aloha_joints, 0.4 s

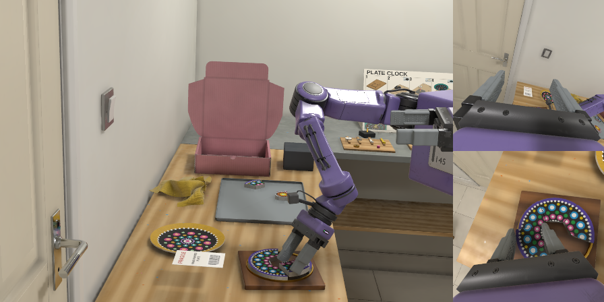R joints 99 28 60 104 32 74 78, 568 -97 51, 56 -7 -82, -13 -99 0, 54. L joints 142 78 58 130 60 20 46, 528 160 440, 78 -62 -7, -61 -78 12, 94. Torso joints 726. Camera 1474 1046 742, -51 -81 -28, -85 52 4
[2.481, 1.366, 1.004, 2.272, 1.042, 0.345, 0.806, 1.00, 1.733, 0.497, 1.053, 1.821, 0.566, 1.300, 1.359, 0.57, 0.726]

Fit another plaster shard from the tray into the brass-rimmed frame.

[2.481, 1.366, 1.004, 2.272, 1.042, 0.345, 0.806, 1.00, 1.710, 0.495, 1.044, 1.809, 0.546, 1.284, 1.375, 0.47, 0.726]
